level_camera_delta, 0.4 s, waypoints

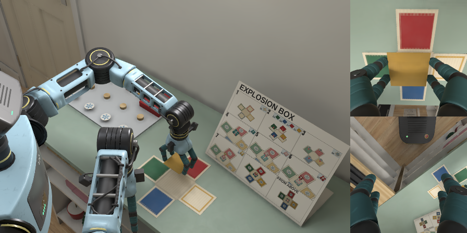R -122 827 568, 0 100 0, -15 0 99, 112, tips 19 -66 131, 19 66 131, -19 66 131, -19 -66 131. L 12 1048 897, -1 100 1, 76 2 -65, 70, tips 19 43 131, 19 -43 131, -19 -43 131, -19 43 131. Base. Camera 1121, 0 68 73, 100 0 0

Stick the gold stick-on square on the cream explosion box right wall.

R500500499500500500500 L558506409499500499498t500499500i500502500m500502500r500498500
